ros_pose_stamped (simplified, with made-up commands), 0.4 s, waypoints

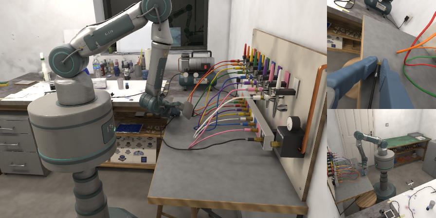R 444 214 871, 38 76 -52, 92 -33 20, 12. Base. Camera 544 -916 1363, -14 91 -38, 99 13 -4
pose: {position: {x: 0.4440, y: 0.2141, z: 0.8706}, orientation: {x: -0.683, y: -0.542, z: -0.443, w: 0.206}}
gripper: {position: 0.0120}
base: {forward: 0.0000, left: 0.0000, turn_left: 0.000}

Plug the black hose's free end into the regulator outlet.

pose: {position: {x: 0.4729, y: 0.1070, z: 0.9871}, orientation: {x: -0.713, y: -0.537, z: -0.442, w: 0.094}}
gripper: {position: 0.0085}
base: {forward: 0.0001, left: 0.0000, turn_left: 0.000}
